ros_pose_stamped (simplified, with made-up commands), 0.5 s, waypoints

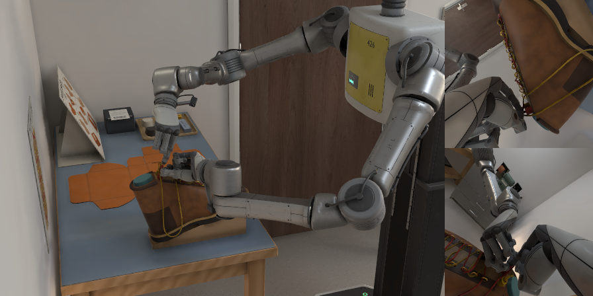R 721 9 265, 30 18 -94, 3 98 20, 0, tips 22 47 87, 19 51 134, 7 47 81, -10 43 72. L 726 11 236, 88 -47 -10, 48 87 12, 0, tips 19 -45 123, 20 -58 124, 7 -48 68, -11 -47 61. Base. Camera 941 1406 935, -24 -88 -41, -96 27 -2
right_pose: {position: {x: 0.7207, y: 0.0094, z: 0.2653}, orientation: {x: 0.029, y: 0.984, z: 0.096, w: 0.149}}
right_gripper: {position: 0.0000}
right_thumb: {thumb_x: 0.0224, thumb_y: 0.0473, thumb_z: 0.0867}
right_index: {index_x: 0.0191, index_y: 0.0512, index_z: 0.1344}
right_middle: {middle_x: 0.0066, middle_y: 0.0469, middle_z: 0.0806}
right_ring: {ring_x: -0.0103, ring_y: 0.0432, ring_z: 0.0715}
left_pose: {position: {x: 0.7261, y: 0.0115, z: 0.2362}, orientation: {x: 0.223, y: 0.707, z: -0.125, w: 0.659}}
left_gripper: {position: 0.0000}
left_thumb: {thumb_x: 0.0187, thumb_y: -0.0449, thumb_z: 0.1226}
left_index: {index_x: 0.0200, index_y: -0.0580, index_z: 0.1242}
left_middle: {middle_x: 0.0072, middle_y: -0.0482, middle_z: 0.0682}
left_ring: {ring_x: -0.0107, ring_y: -0.0465, ring_z: 0.0608}
base: {forward: 0.0000, left: 0.0000, turn_left: 0.000}

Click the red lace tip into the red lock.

right_pose: {position: {x: 0.7246, y: 0.0097, z: 0.2526}, orientation: {x: 0.028, y: 0.984, z: 0.095, w: 0.150}}
right_thumb: {thumb_x: 0.0225, thumb_y: 0.0482, thumb_z: 0.0870}
right_index: {index_x: 0.0181, index_y: 0.0522, index_z: 0.1344}
right_middle: {middle_x: 0.0066, middle_y: 0.0469, middle_z: 0.0805}
right_ring: {ring_x: -0.0106, ring_y: 0.0425, ring_z: 0.0718}
left_pose: {position: {x: 0.7267, y: 0.0121, z: 0.2345}, orientation: {x: 0.223, y: 0.708, z: -0.124, w: 0.659}}
left_thumb: {thumb_x: 0.0197, thumb_y: -0.0488, thumb_z: 0.1206}
left_index: {index_x: 0.0199, index_y: -0.0551, index_z: 0.1231}
left_middle: {middle_x: 0.0072, middle_y: -0.0482, middle_z: 0.0692}
left_ring: {ring_x: -0.0107, ring_y: -0.0455, ring_z: 0.0611}
